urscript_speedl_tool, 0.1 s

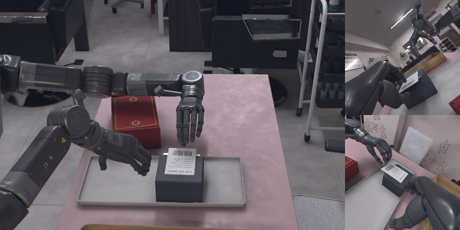R -141 768 983, -3 96 29, 99 0 12, 82, tips 15 -2 124, 21 96 126, 4 95 125, -13 95 122, -27 94 108. L 7 813 1143, -7 67 -74, 7 74 67, 24, tips 15 -27 124, 21 -66 126, 4 -66 125, -12 -67 122, -28 -69 109. Base. Camera 908, -1 54 84, 100 3 0

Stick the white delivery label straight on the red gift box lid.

speedl(in_tool([0.000, 0.000, 0.000, 0.00, 0.00, 0.00]), a=5) # right
rq_move(37) # right
set_thumb([0.000, 0.000, 0.000]) # right
set_index([0.000, 0.000, 0.000]) # right
set_middle([0.000, 0.000, 0.000]) # right
set_ring([0.000, 0.000, 0.000]) # right
set_little([0.000, 0.000, 0.000]) # right
speedl(in_tool([0.001, -0.048, 0.056, 0.00, 0.00, 0.00]), a=5) # left
rq_move(190) # left
set_thumb([0.000, 0.000, 0.000]) # left
set_index([0.000, 0.000, 0.000]) # left
set_middle([0.000, 0.000, 0.000]) # left
set_ring([0.000, 0.000, 0.000]) # left
set_little([0.000, 0.000, 0.000]) # left
set_base([0.000, 0.000, 0.00])
